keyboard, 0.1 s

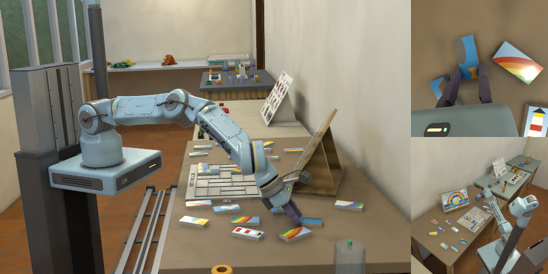R 210 513 1123, 55 82 -16, -27 0 -96, 34. Base. Camera 532, -1 25 97, 100 4 0

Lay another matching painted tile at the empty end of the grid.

> r5 x10
